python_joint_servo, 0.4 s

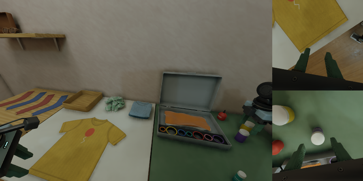R joints 110 71 -72 67 84 -96 105, 512 -612 880, 0 0 -100, -94 34 0, 62. L joints 131 70 -85 132 91 -92 -9, 424 296 947, 21 -1 -98, -92 -34 -19, 37. Torso joints 346. Base. Head -7 28. Camera 225 -11 1275, 88 -11 -47, -12 -99 0
right.servo_j([1.923, 1.240, -1.251, 1.175, 1.459, -1.671, 1.836])
right.gripper.move(0.062)
left.servo_j([2.279, 1.218, -1.490, 2.298, 1.586, -1.601, -0.150])
left.gripper.move(0.037)
torso.move(0.346)
base.move(0.000, 0.000, 0.000)
head.move(-0.124, 0.484)

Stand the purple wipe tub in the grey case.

right.servo_j([1.877, 1.246, -1.342, 1.171, 1.496, -1.541, 1.834])
